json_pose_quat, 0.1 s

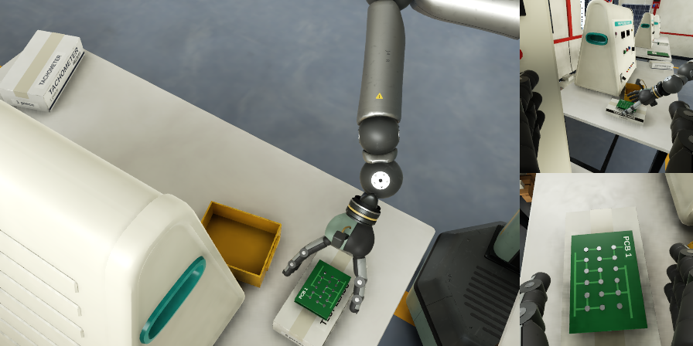R 543 -439 787, 70 -2 -71, -2 -100 1, 122, tips 0 -69 147, 23 71 148, 0 71 148, -23 71 148. L 504 19 1113, 37 -93 -7, -93 -37 -2, 126, tips 0 76 145, 23 -74 147, 0 -74 147, -23 -74 147. Camera 987 -334 1755, -50 -29 -81, -54 84 3
{"right": {"position": [0.543, -0.439, 0.787], "rotation": [0.009, 0.925, -0.005, 0.380], "gripper": 0.122, "thumb": [0.000, -0.069, 0.147], "index": [0.023, 0.071, 0.148], "middle": [0.000, 0.071, 0.148], "ring": [-0.023, 0.071, 0.148]}, "left": {"position": [0.504, 0.019, 1.113], "rotation": [0.376, 0.603, -0.415, 0.568], "gripper": 0.126, "thumb": [0.000, 0.076, 0.145], "index": [0.023, -0.074, 0.147], "middle": [0.000, -0.074, 0.147], "ring": [-0.023, -0.074, 0.147]}}

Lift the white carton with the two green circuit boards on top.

{"right": {"position": [0.544, -0.439, 0.764], "rotation": [0.009, 0.925, -0.006, 0.381], "gripper": 0.107, "thumb": [0.000, -0.058, 0.150], "index": [0.023, 0.064, 0.149], "middle": [0.000, 0.064, 0.149], "ring": [-0.023, 0.064, 0.149]}}
